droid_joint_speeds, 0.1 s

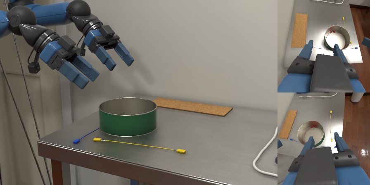R joints -23 -13 111 -6 -49 8, 497 -63 154, 73 22 -64, 29 -96 0, 70. L joints -12 -21 118 -2 -47 3, 465 143 155, 75 -13 -65, -16 -99 0, 70. Torso joints 786. Camera 1107 -862 389, -48 83 -27, 87 50 -2

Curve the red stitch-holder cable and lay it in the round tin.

done
